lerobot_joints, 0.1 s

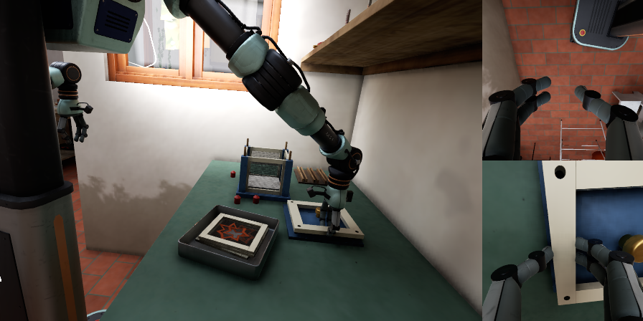R joints -5 50 42 68 -55 -55, 268 -679 38, 6 1 -100, 98 18 6, 24, tips 0 -19 144, 12 22 147, -12 22 147. L joints -27 8 136 6 -107 12, 265 257 204, 2 2 -100, -99 -11 -2, 32, tips 0 25 145, 12 -24 147, -12 -24 147. Torso joints 872. Base. Camera -464 -566 437, 93 23 -28, 26 -96 7
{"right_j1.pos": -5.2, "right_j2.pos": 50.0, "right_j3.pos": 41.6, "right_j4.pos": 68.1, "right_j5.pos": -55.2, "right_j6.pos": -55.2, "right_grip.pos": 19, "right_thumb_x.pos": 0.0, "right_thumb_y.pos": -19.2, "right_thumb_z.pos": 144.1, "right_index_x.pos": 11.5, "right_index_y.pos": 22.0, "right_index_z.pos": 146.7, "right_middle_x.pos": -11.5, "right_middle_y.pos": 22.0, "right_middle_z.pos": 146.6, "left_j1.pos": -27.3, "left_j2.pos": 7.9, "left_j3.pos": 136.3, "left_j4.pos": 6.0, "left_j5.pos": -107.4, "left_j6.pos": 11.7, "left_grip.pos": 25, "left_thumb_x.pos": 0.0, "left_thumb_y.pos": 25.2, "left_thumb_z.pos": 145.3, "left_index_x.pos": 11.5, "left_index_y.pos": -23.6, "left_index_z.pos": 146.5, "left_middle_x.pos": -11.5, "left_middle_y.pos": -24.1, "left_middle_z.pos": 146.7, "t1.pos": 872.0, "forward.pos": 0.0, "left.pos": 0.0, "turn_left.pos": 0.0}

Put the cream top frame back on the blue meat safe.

{"right_j1.pos": -13.6, "right_j2.pos": 55.8, "right_j3.pos": 52.2, "right_j4.pos": 74.3, "right_j5.pos": -55.5, "right_j6.pos": -49.7, "right_grip.pos": 7, "right_thumb_x.pos": 0.0, "right_thumb_y.pos": 14.4, "right_thumb_z.pos": 124.4, "right_index_x.pos": 11.5, "right_index_y.pos": -8.6, "right_index_z.pos": 133.3, "right_middle_x.pos": -11.5, "right_middle_y.pos": -8.6, "right_middle_z.pos": 133.2, "left_j1.pos": -27.3, "left_j2.pos": 8.1, "left_j3.pos": 136.2, "left_j4.pos": 6.3, "left_j5.pos": -107.4, "left_j6.pos": 11.9, "left_grip.pos": 26, "left_thumb_x.pos": 0.0, "left_thumb_y.pos": 25.1, "left_thumb_z.pos": 145.2, "left_index_x.pos": 11.5, "left_index_y.pos": -23.1, "left_index_z.pos": 146.8, "left_middle_x.pos": -11.5, "left_middle_y.pos": -23.8, "left_middle_z.pos": 146.7, "t1.pos": 872.1, "forward.pos": -0.1, "left.pos": 0.0, "turn_left.pos": 0.0}
